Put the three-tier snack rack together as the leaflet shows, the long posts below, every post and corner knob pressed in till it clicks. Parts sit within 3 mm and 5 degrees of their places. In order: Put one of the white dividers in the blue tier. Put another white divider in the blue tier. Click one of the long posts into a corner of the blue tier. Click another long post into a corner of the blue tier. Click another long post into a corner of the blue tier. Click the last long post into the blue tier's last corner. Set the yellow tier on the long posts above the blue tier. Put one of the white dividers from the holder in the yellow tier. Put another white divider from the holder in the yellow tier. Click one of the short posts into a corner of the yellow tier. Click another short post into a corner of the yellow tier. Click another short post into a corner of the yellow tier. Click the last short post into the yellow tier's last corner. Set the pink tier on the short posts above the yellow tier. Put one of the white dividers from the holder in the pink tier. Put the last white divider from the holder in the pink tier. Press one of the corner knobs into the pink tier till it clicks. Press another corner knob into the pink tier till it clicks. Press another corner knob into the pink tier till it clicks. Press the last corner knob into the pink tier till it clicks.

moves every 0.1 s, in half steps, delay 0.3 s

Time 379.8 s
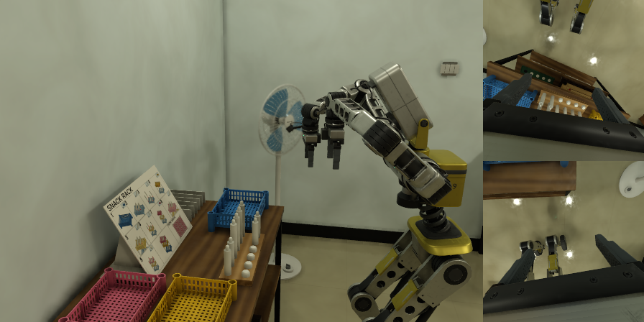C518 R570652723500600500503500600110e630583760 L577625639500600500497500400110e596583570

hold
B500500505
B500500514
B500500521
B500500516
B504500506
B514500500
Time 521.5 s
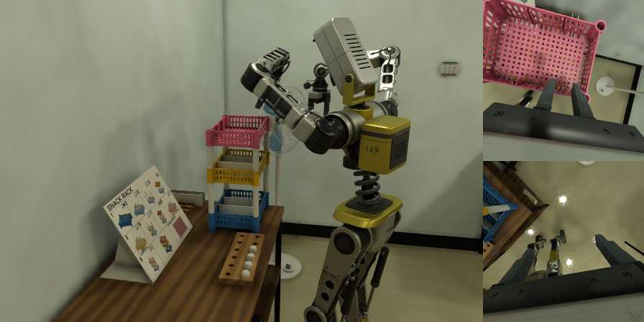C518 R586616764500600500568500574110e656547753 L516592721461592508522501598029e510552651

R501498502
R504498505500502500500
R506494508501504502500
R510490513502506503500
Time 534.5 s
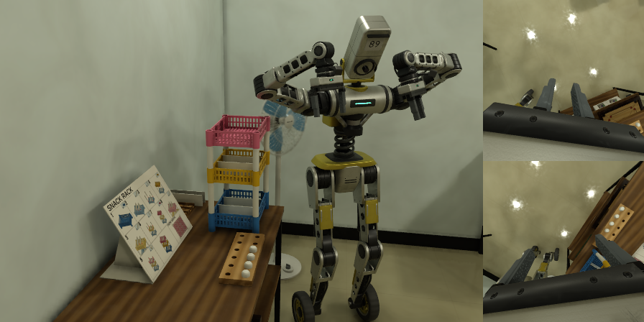C518 R574585649512597479414500448110e521568704 L659593663527592472427501432029e703552718

R497500500 B499500440
B499500434
L498498501 B500500429
B500500426
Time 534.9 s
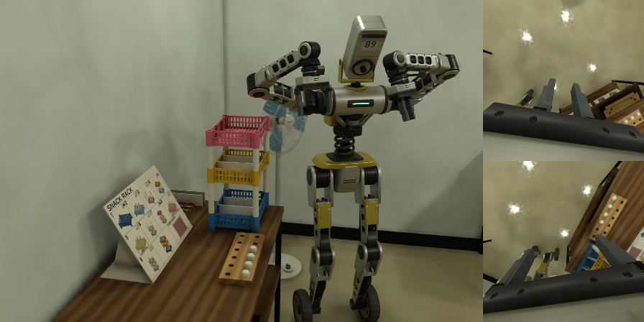C518 R558585657509597478408500460110e511568720 L644592659523592469418501442029e693552706

R500502500 B500500426
L498500501 B500500428
B500500432
B500500438
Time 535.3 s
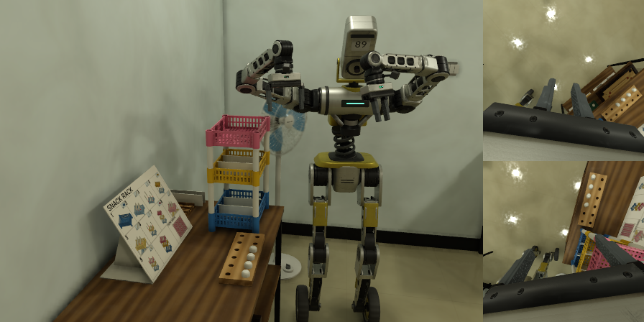C518 R533585675504597476402500482110e501568747 L618592658516592464408501462029e676552693

B500500446
R502500499 L502500499 B500500456
B500500467
B500500480
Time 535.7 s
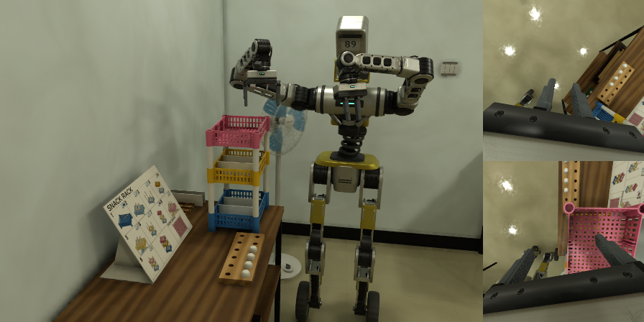C518 R514585696499597476400500502110e498568771 L594592662508592462402501481029e659552684

R503500498 L503502498 B500500492
L504502499
hold
L500498500
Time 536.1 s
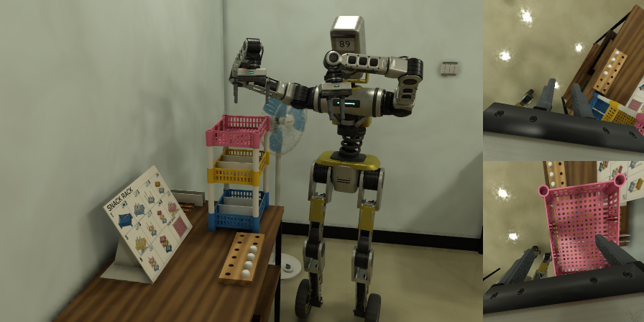C518 R508585706497597476401500511110e498568780 L584592665505592461401501490029e653552682

hold
R499500498
hold
hold
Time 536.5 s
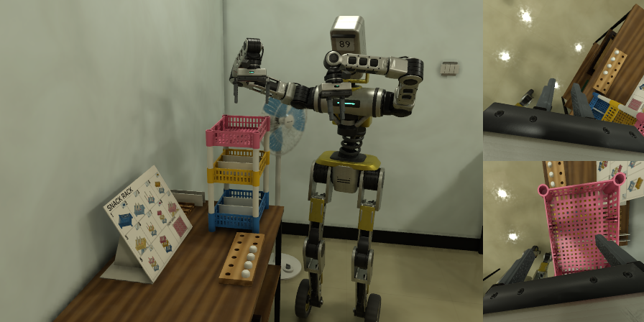C518 R508585705497597476401500511110e498568779 L585592665505592461401501490029e653552682

hold
R460510521500514500460
R420520540500528500460
R403526545500534497460
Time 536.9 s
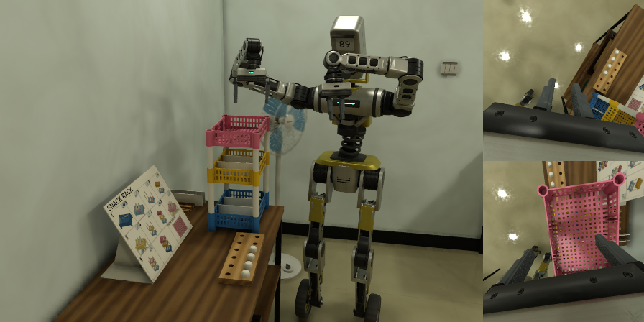C518 R508585705497597476401500511110e498568779 L585592665505592461401501490029e653552682

R402526541502534499460
R404530537500534500472
R407534537500534500500
R407538540500534500500
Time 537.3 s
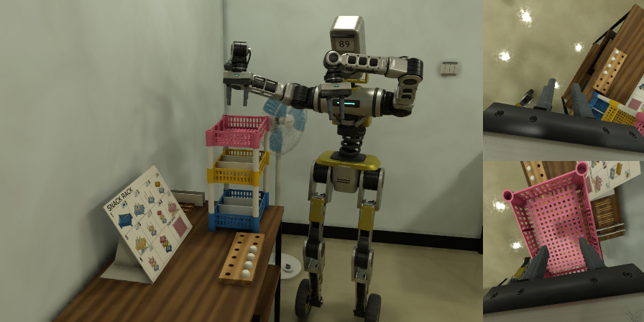C518 R489590714493597478406501534029e496574787 L584592665505592461401501490029e653552682

R410540540500534500500e497514522
R415544541503534500500
R419548543501534502500
R423558545500534500500
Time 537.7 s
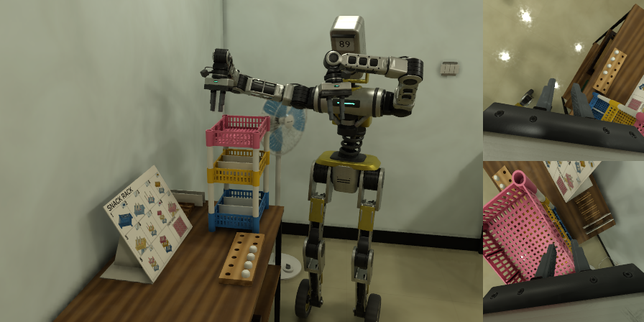C518 R468598723488597480418501557028e495579793 L585592665505592461401501490029e653552682

R427564547500534500500
R435572543500532500500
R444578541500532500500
R454584538500534500500
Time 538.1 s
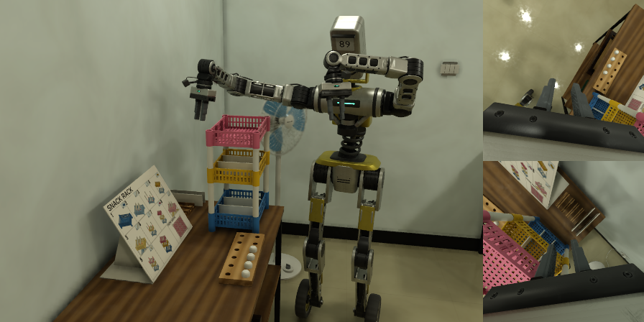C518 R451611733484598485435501576028e495584798 L585592665505592461401501490029e653552682

R461590535500534500500
R469594532502534499500
R474596528500534500500
R481600525500534500500
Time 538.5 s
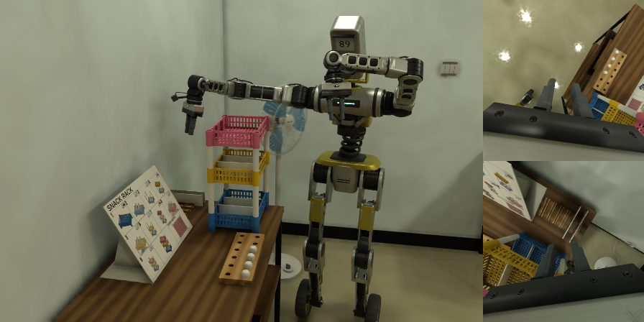C518 R440629741481598490457501590028e495589802 L585592665505592461401501490029e653552682

R487602523500532500500
R494602518500532500500
R497602515500534500500e495508484
R500602513500534500500e494510477
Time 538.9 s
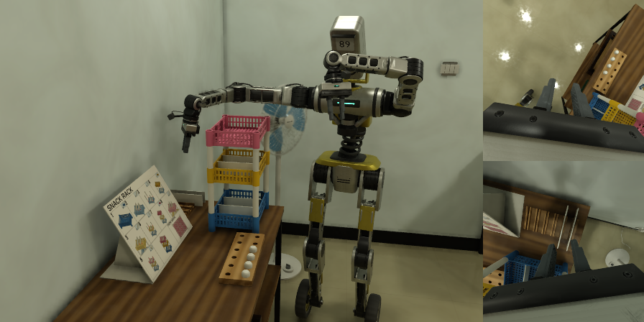C518 R436652747480598496482501598028e495593803 L585592665505592461401501490029e653552682

R503602513500534500500e492514471
R506604511500532500500e496520465
R506594508500530500500e496524460
R505558506500518500500e499516476
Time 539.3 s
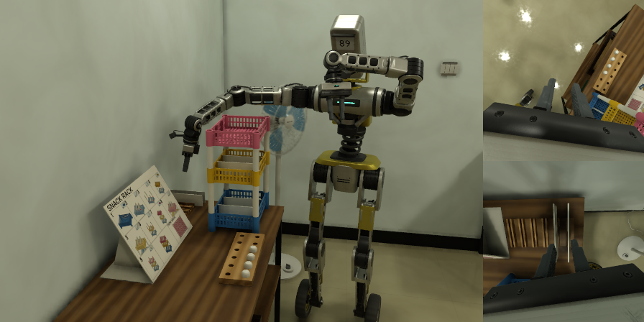C518 R436675750480598502508500600028e494596798 L585592665505592461401501490029e653552682

R502518503499506498500
hold
hold
hold
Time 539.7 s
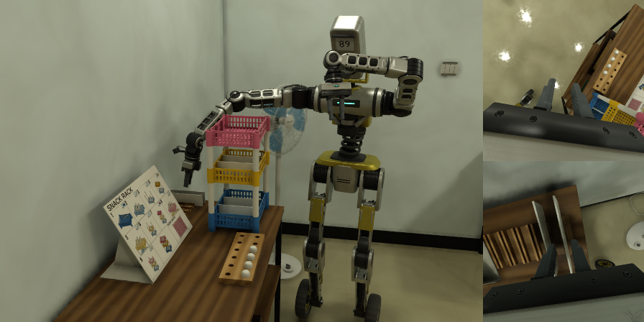C518 R437688752480598504523500597028e493599792 L584592665505592461401501490029e653552682

hold
R505510496
R508524497
R506546498
R502562499501500502500
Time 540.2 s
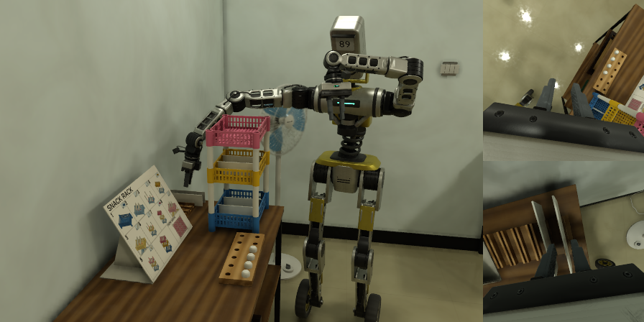C518 R437689751481598504523500597028e493599792 L585592665505592461401501490029e653552682

R500548500
R500522500
R500506500
hold
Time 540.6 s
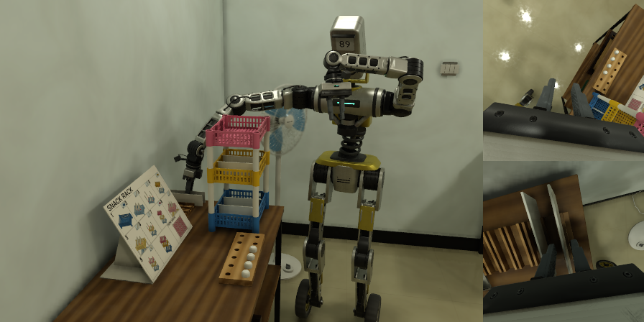C518 R438700751480598505522500597028e494604787 L584592665505592461401501490029e653552682

hold
R500500500500500500473
hold
hold
hold
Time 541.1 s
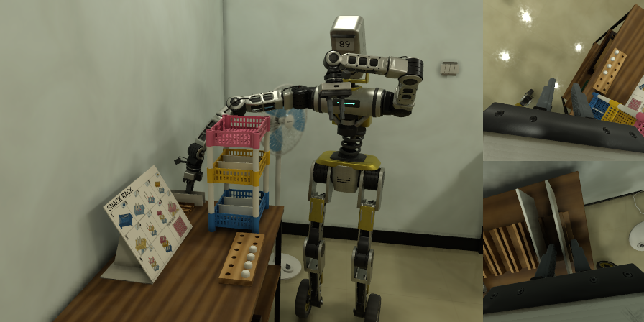C518 R438700751480598505522500597028e494605786 L585592665505592461401501490029e653552682

R500496500
R500474500
R499448498
R498422491
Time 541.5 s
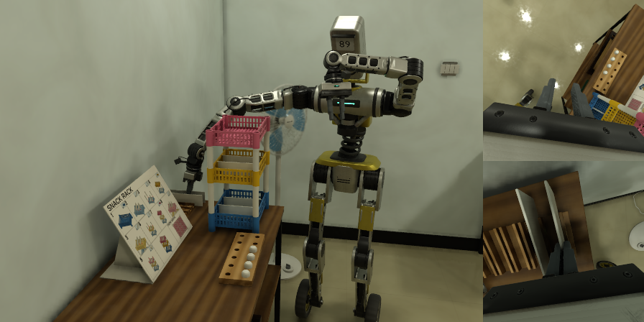C518 R438700751480598505522500597003e494605787 L585592665505592461401501490029e653552682

R495406484
R494400479
R495398481501500502500
R495398481
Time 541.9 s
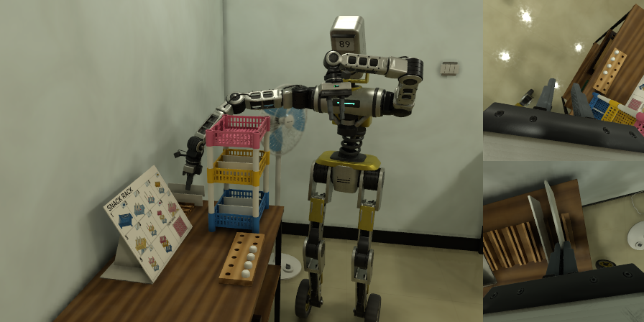C518 R437687750480598504522500597003e493598793 L585592665505592461401501490029e653552682

R497398480501500502500e502474503
R498400478501500502500e502470496
R500400477
R500400477501500502500
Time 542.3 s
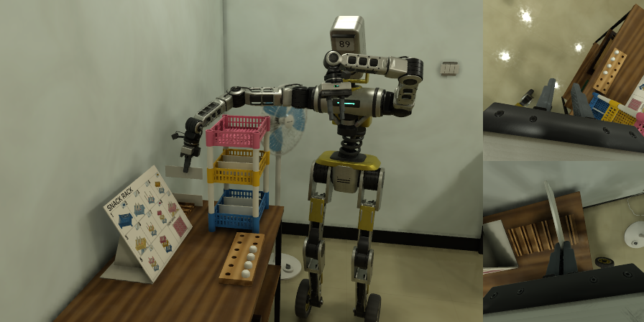C518 R436664745479598505522500597003e494593796 L585592665505592461401501490029e653552682

R502398476
R506400475501500502500
R509400475
R510400474501500502500
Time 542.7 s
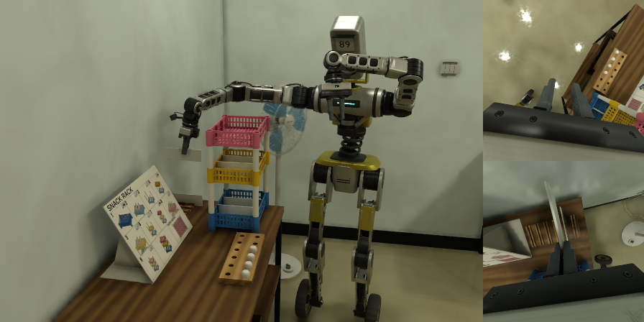C518 R436642740478597505522500597003e494587793 L585592665505592461401501490029e653552682

R513402472
R519404470500500503500
R527404469
R537410469501500502500
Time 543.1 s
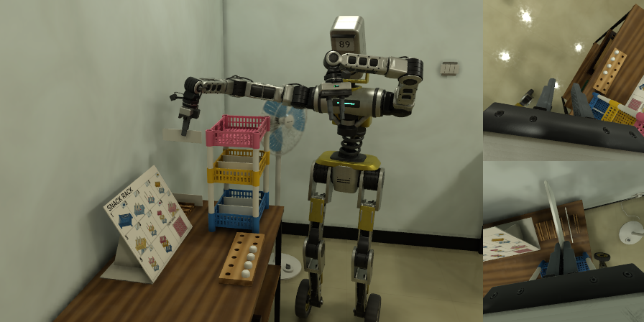C518 R438619735477597505522500598003e494580786 L585592665505592461401501490029e653552682

R548418467501500502500
R565432467e513462485
R581446470501500502500e511468494
R591462477e510472510
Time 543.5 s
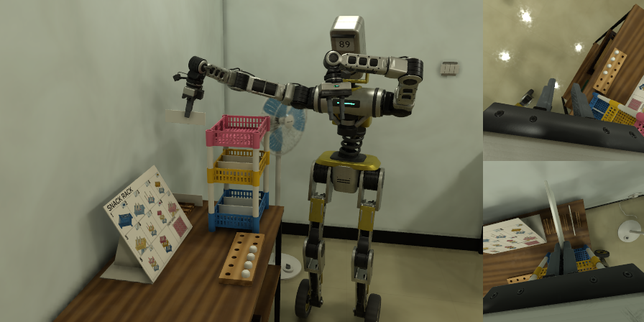C518 R445599728475597506522500598003e497571779 L585592665505592461401501490029e653552682

R598472482500500500500e513466520
R601486490500500500500e513468523
R602498494500500500500e508480519
R603510496500500500500e507484515
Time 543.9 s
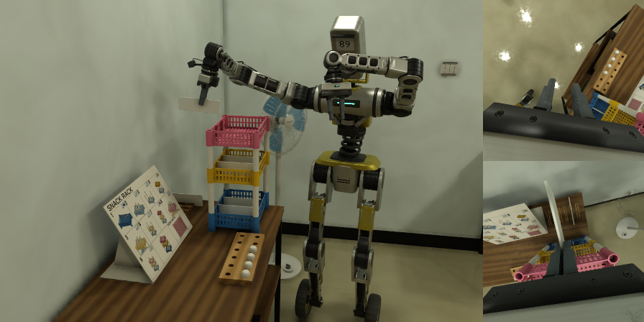C518 R463588722474596506522500598003e500564781 L585592665505592461401501490029e653552682

R602522494e509484511
R598534492e506490501
R589538491500500500500e502494493
R556526494
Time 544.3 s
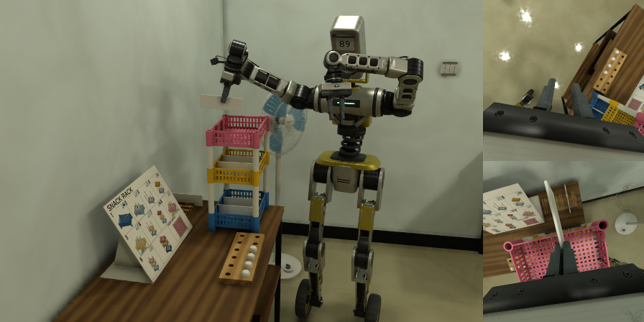C518 R486588720472596506522500598003e502560785 L585592665505592461401501490029e653552682

hold
hold
hold
hold
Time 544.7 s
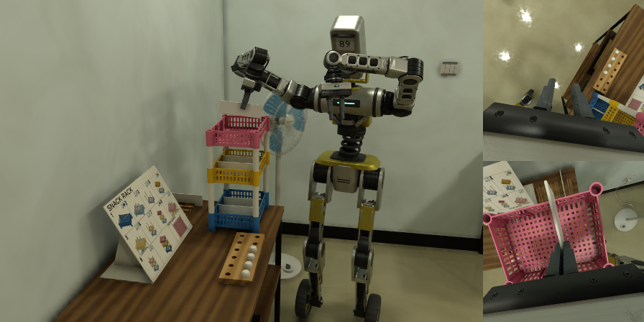C518 R501593719471596506522500598003e502559784 L585592665505592461401501490029e653552682

R502500499
R502508499
R502520499
R503526500
